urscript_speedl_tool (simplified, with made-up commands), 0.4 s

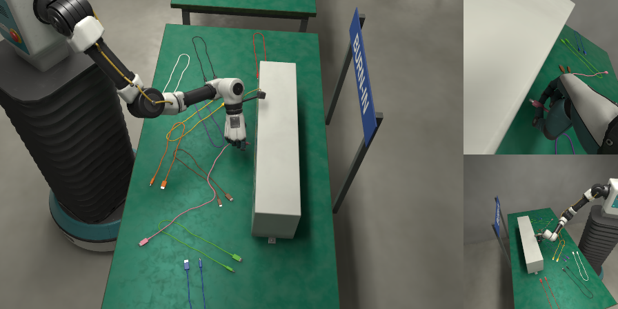R 84 1304 957, 19 98 -1, -2 0 -100, 1, tips 18 34 107, 19 54 108, 7 45 62, -10 43 56, -22 41 51. Base. Camera 1344, 3 82 57, 100 -3 0

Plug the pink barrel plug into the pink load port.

speedl(in_tool([0.038, 0.000, 0.007, -0.02, 0.03, 0.03]), a=5)
rq_move(255)
set_thumb([-0.001, -0.008, 0.004])
set_index([0.000, 0.007, 0.007])
set_middle([0.000, 0.000, 0.000])
set_ring([0.000, 0.000, 0.000])
set_little([0.000, 0.000, 0.000])
set_base([0.000, 0.000, 0.000])
